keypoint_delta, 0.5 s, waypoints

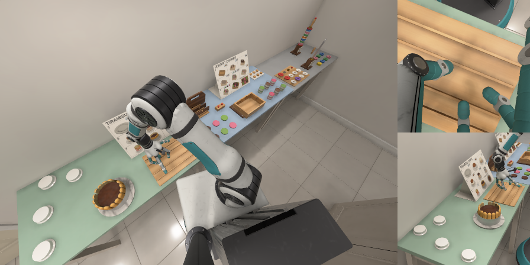R -223 786 316, 34 93 -13, -94 32 -13, 56, tips 0 -36 147, 109 -36 133, 21 29 147, -21 29 147, -112 -36 129. Base. Camera 888, 0 84 54, 100 0 0

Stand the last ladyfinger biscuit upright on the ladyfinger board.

R589527586505469424534493490i503499497m500500500r500500500l500500500 B500500500
